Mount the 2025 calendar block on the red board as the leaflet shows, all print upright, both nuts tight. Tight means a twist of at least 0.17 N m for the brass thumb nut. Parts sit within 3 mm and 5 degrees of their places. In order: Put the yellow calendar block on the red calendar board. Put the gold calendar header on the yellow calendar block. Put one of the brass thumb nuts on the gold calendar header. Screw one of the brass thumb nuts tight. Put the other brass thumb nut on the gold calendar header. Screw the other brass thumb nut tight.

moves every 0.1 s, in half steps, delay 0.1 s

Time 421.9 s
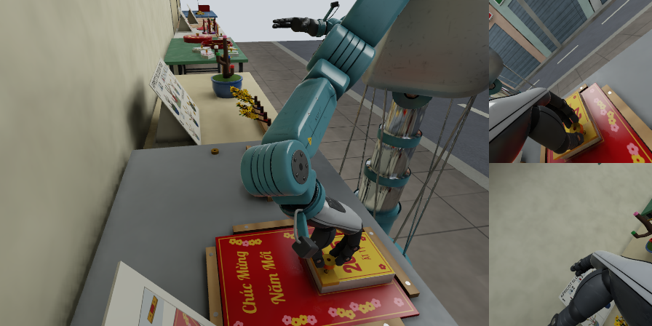C533 R541529536440497420420499560096t515488623i521606624m504606625e656512569 L535596327500600500406500466018t515470624i523438625m506437625e542527380

L500508500
L500508500
L501508498
L500508500
L500508500
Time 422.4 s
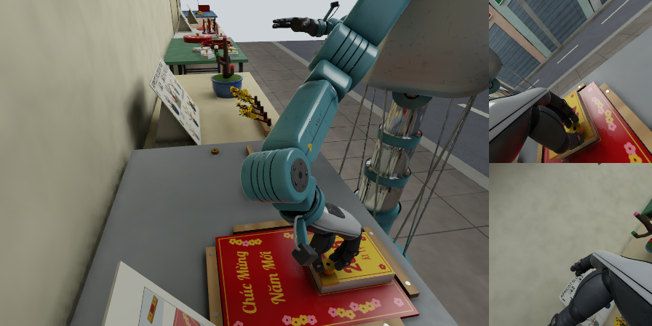C533 R541529536440497420420499560096t515488623i521606624m504606625e656512569 L535598327500600500406500466018t515470624i523438625m506437625e543526379

L500506500
L500506500
hold
L500500500t500490497
Lt500489497
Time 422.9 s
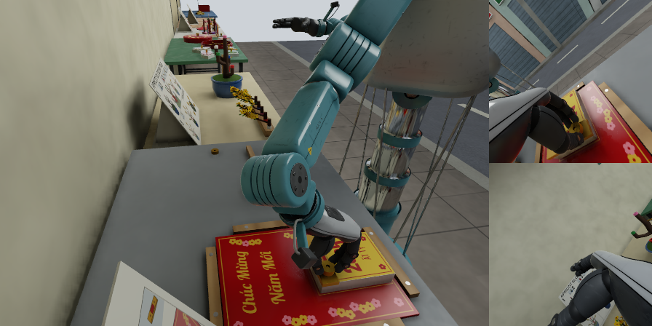C533 R541529536440497420420499560096t515488623i521606624m504606625e656512569 L535599327500600500406500466017t515470624i523438625m506437625e543526378

hold
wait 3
L500500500500510500500t500491498
L500500500500524500500
L500500500500544500500
L502500501499562502500
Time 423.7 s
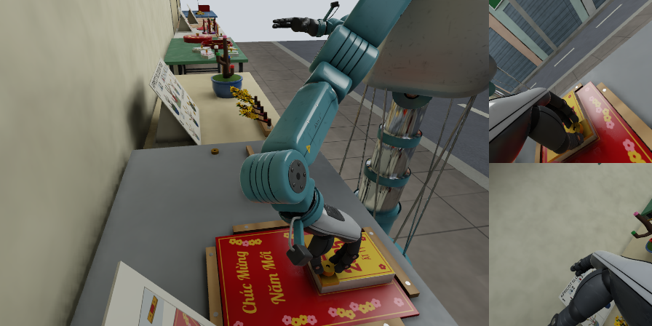C533 R541529535440497420420499560096t515488623i521606624m504606625e656512569 L535599327500600500403500474017t515470624i523438625m506437625e543528380

L502500501499582502500t500490497
L500502500500598500500t500488496i500505498m500505498
L500502500498606499500t500487496m500506498
L502500501500608500500t500486496
L503500499500610500500i499505499m500507498
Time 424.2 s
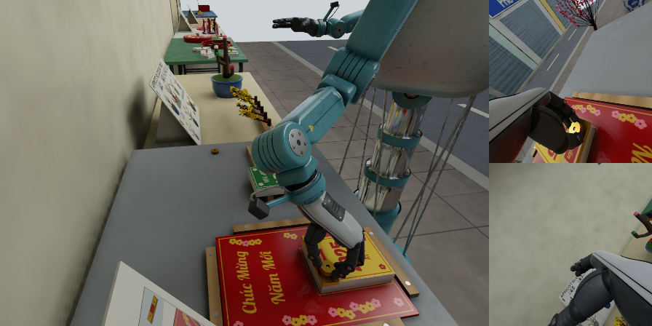C533 R541529536440497420420499560096t515488623i521606624m504606625e656512569 L535599327500600500413500550017t515469624i524438625m507437625e556540398

L503500499500610500500
L502498497499608502500e645516481
L501498496499606502500e672494423
L501500496499606502500e672464384
L503502499502604501500e641442383
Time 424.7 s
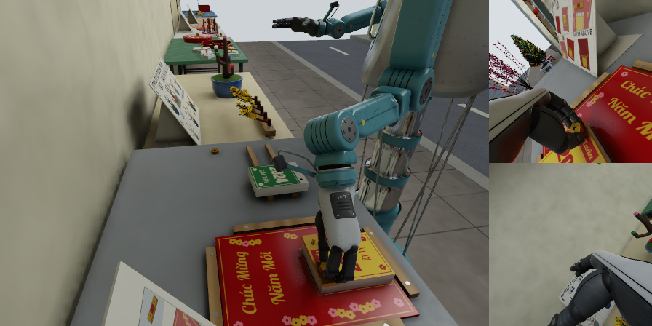C533 R541529536440497420420499560096t515488623i521606624m504606625e656512569 L535599327501600499496501600017t515469624i524438625m507437626e592545397

L503500499503606499500
L501500498503608499500
L501500498503602502500
L498500499503596502500
L499500497502576501500
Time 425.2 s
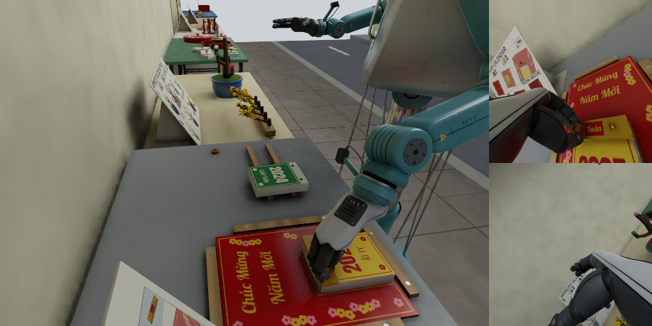C533 R541529536440497420420499560096t515488623i521606624m504606625e656512569 L535599327501600499581500559017t515469624i524438625m507437626e618525366

L502500494502544501500
L501500496503526499500
L501500498503522499500e462448453
L501500498500522500500t500489497m499506497e462456463
L502500497498520499500t500492498i499504499e469470474
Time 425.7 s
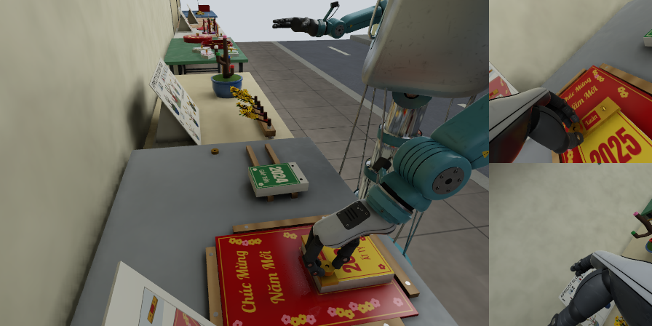C533 R541529536440497420420499560096t515488623i521606624m504606625e656512569 L536599327500600500598500518017t515469624i524438625m507437626e611503343

L501500496499520497500e485488490
L499500497500520500500t500490497e503520509
L498500499502522501500t499488496i499506498m500506498
L498500499500522500500t499487496m500507498e517542528
L498500499500538500500t499488497m500506498e504550529
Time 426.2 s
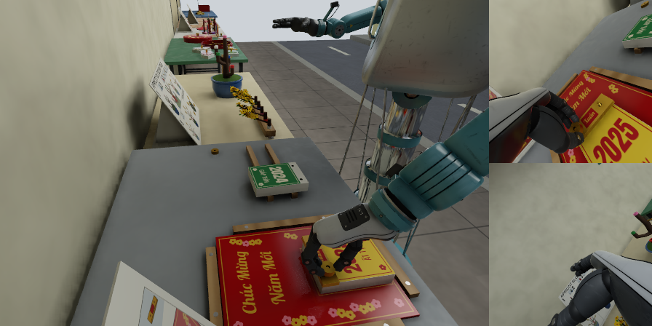C533 R541529536440497420420499560096t515488623i521606624m504606625e656512569 L536599327500600500600500499017t516469624i524438625m506437625e609503342

L499500497500566500500t499487496m500507497
L500500500500588500500
L500502500500602500500
L498502499500608500500
L497500501500608500500
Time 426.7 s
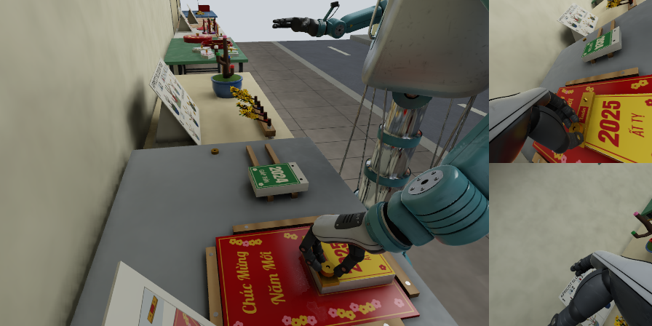C533 R541529535440497420420499560096t515488623i521606624m504606625e656512569 L536599327500600500579500439016t515469624i524438625m506437625e600513345

L497502501499608497500
L499502502499610497500
L497500501498606499500
L498498499498592499500
L498498499498574499500
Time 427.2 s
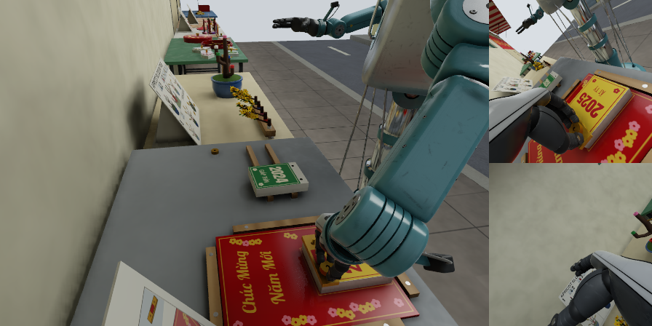C533 R541529535440497420420499560096t515488623i521606624m504606625e656512569 L536599327499600500492500400017t515470624i524439625m506438625e568512346

L498500499499554497500
L500500500499536497500
L500498500498518499500
Lm500505498
L500500500t499490497i499503499m500504498
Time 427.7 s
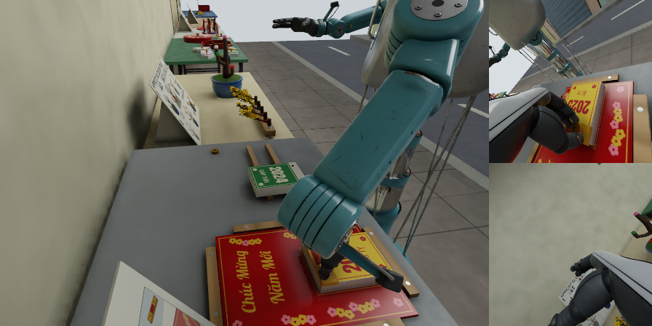C533 R541529536440497420420499560096t515488623i521606624m504606625e656512569 L535599327500600500450500413017t515469624i524439625m506437625e559512349

Lt499489497i499504499m500505498
Lt499491497i499503499m500504498
Lt500494498i500502499m500503499
L500500500500496500500t500499500i500501500m500501500
L500500500500490500500t500501500i500499500m500499500
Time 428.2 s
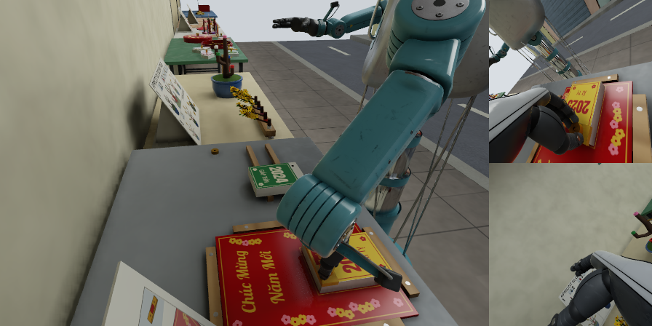C533 R541529535440497420420499560096t515488623i521606624m504606625e656512569 L535599327500600500450500413018t515470624i524438625m507437625e559512349

L500500500500480500500t500501500i500499500m500499500
L500502500500466500500t500502500i500498500m500498500
L501502498500446500500t500502500i500497500m500497500
L500502500500428500500t500506500i500492500m500493500
L502502501500412500500t500506500i500492500
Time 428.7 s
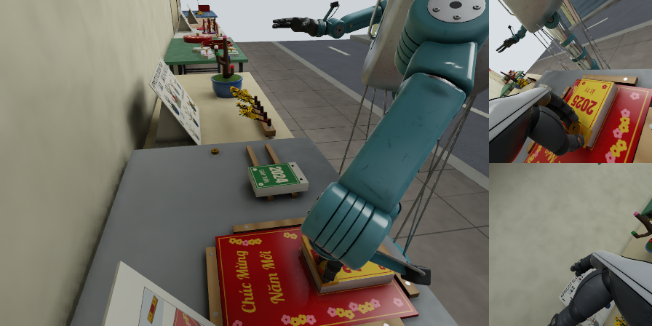C533 R541529536440497420420499560096t515488623i521606624m504606625e656512569 L535600327500600500482500402024t515473624i524435625m507433625e562512348

L502500501500400500500i500495500e615498476
L501498498500394500500
L501498498499392502500
L500498500499392502500
L502498501501396503500
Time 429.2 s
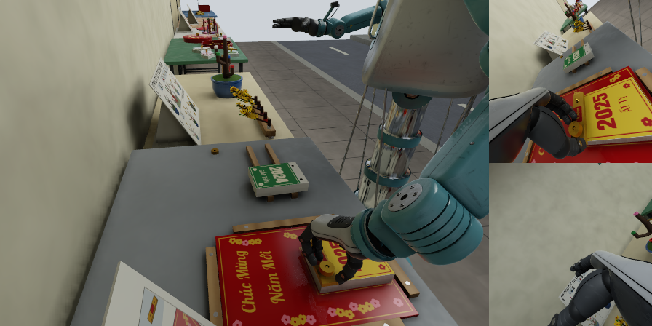C533 R541529535440497420420499560096t515488623i521606624m504606625e656512569 L536600327501600499569499427035t515478624i524428625m507428625e591513344

L500500500501406503500e583490517
L500502500499414502500
L501502503499428502500
L499500504501444503500e519466486
L499498504501456503500e516486498
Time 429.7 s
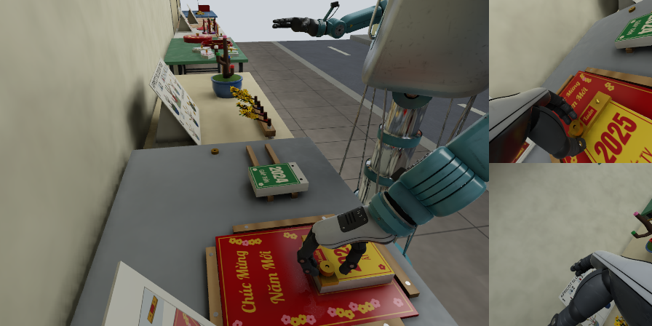C533 R541529536440497420420499560096t515488623i521606624m504606625e656512569 L536600327501600500600499498035t515478624i524428625m507428625e611508346

L497498505502460501500e529528532
L498500503502458501500
L499502502500448500500
L500500500498432499500
L501500498498418499500
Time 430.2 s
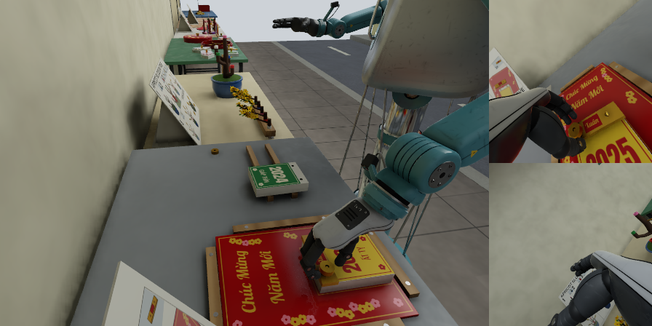C533 R541529535440497420420499560096t515488623i521606624m504606625e656512569 L535599327500600501592500540035t515478624i524428625m507428625e618517357

L501502498498406499500
L502504501499396497500e436578614
L502502501499392497500e424554577
L498500499498392499500e416538547
L498500499498394499500
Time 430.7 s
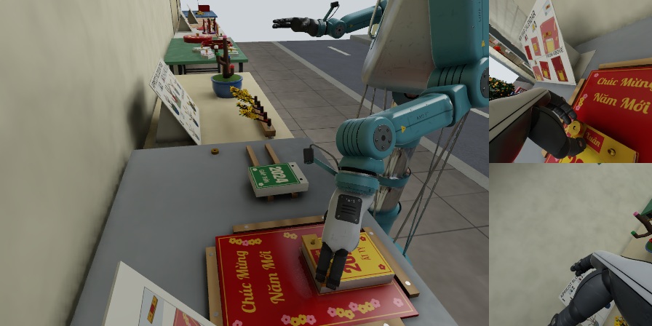C533 R541529536440497420420499560096t515488623i521606624m504606625e656512569 L536599327500600501524499597035t515478624i524428625m507428625e607540386

L497498498498394499500
L497500501499392497500e375510522
L497500501499392497500
L496500499499394497500
L497500501501394498500
